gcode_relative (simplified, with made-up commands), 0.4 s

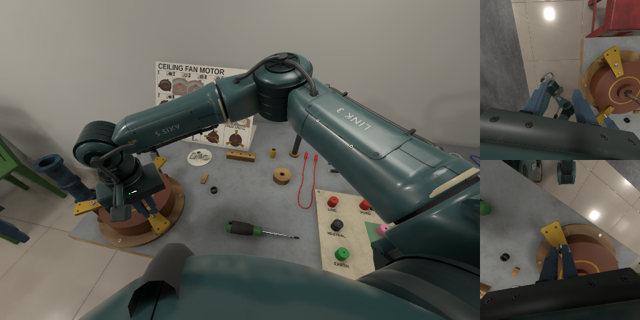R 383 114 107, 0 0 -100, -26 97 0, 9. L 331 328 181, 0 0 -100, 70 -71 1, 46. Base. Head -18 46. Camera 106 -25 506, 66 -22 -72, -32 -95 0

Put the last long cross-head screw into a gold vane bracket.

T1 G91 G1 X0.0 Y0.2 Z-7.7 A0.0 B0.0 C0.0 S0.4
